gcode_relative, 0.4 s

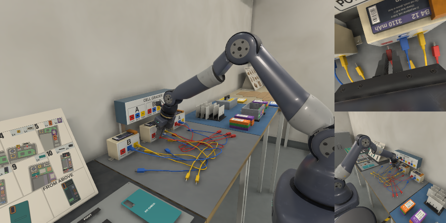R 697 9 41, 43 0 -90, 0 -100 0, 12. Base. Camera 141 654 410, 59 -76 -28, -80 -60 -4

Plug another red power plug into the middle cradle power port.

G91 G1 X8.2 Y-1.4 Z1.6 A0.0 B0.0 C0.0 S0.0
